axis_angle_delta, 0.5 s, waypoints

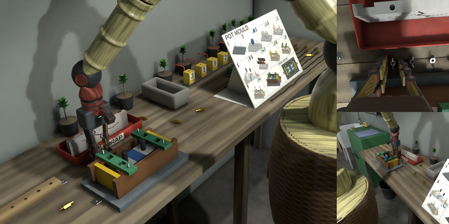R 701 93 26, 0 0 -100, -40 -92 0, 26. Camera 144 901 693, 32 -81 -49, -94 -33 -7

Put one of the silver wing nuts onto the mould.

position: -0.1 0.0 -0.3; gripper: 0.0
